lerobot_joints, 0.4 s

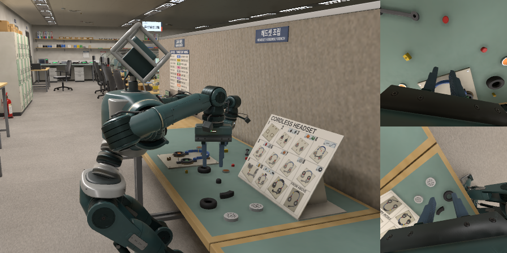R joints 77 120 -54 130 -69 104 -55, 198 -452 182, 0 0 -100, -94 35 0, 39. L joints 89 24 -84 81 -88 103 22, 495 115 83, -13 8 -99, -57 -82 1, 28. Torso joints 271. Base. Camera -196 -1419 517, 31 93 -21, 95 -31 0
{"right_j1.pos": 77.4, "right_j2.pos": 120.4, "right_j3.pos": -54.3, "right_j4.pos": 129.8, "right_j5.pos": -68.7, "right_j6.pos": 104.3, "right_j7.pos": -55.5, "right_grip.pos": 36, "left_j1.pos": 89.0, "left_j2.pos": 23.9, "left_j3.pos": -84.4, "left_j4.pos": 80.7, "left_j5.pos": -87.9, "left_j6.pos": 103.1, "left_j7.pos": 22.4, "left_grip.pos": 25, "t1.pos": 271.0, "forward.pos": 0.0, "left.pos": 0.0, "turn_left.pos": 0.0}

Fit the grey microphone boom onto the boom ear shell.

{"right_j1.pos": 77.4, "right_j2.pos": 120.3, "right_j3.pos": -54.3, "right_j4.pos": 129.8, "right_j5.pos": -68.7, "right_j6.pos": 104.3, "right_j7.pos": -55.5, "right_grip.pos": 36, "left_j1.pos": 91.5, "left_j2.pos": 14.8, "left_j3.pos": -89.0, "left_j4.pos": 63.0, "left_j5.pos": -94.1, "left_j6.pos": 104.7, "left_j7.pos": -20.8, "left_grip.pos": 25, "t1.pos": 271.0, "forward.pos": 0.0, "left.pos": -0.2, "turn_left.pos": 0.0}
